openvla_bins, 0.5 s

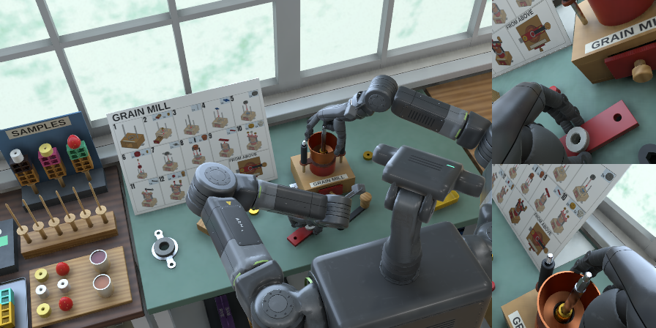R 207 -55 1631, -15 81 56, -77 -46 45, 71, tips 15 5 125, 24 92 126, 6 91 125, -10 40 62, -21 40 56. L 170 164 1638, 9 62 78, 65 56 -52, 28, tips 15 -25 124, 24 -67 125, 7 -68 125, -10 -42 56, -22 -42 51. Base. Camera 1387, -7 -64 -77

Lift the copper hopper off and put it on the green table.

126 111 108 129 128 128 150 127 126 128 128 128 128 129 129 128 128 129 126 128 129 125 128 128 128 128 127 127 81 127 141 131 129 120 130 128 120 130 128 128 128 128 128 128 128 128 128
